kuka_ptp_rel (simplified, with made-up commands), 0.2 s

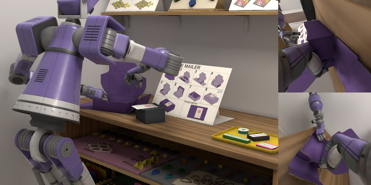R joints 86 40 -71 95 96 -53 -50, 506 -32 137, 17 14 -97, -1 99 14, 11, tips 17 28 106, 18 66 108, 6 43 75, -10 40 66. L joints 37 54 -46 103 53 -6 -78, 527 183 37, 90 3 -43, -3 100 0, 0, tips 18 -36 106, 19 -50 108, 7 -45 63, -11 -43 56. Torso joints 466. Base. Camera -1252 -1174 524, 83 52 -19, 53 -85 0

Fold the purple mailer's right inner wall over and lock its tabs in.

R: PTP_REL {A1 0.01, A2 -0.09, A3 0.12, A4 -0.44, A5 0.24, A6 -0.16, A7 -0.42}
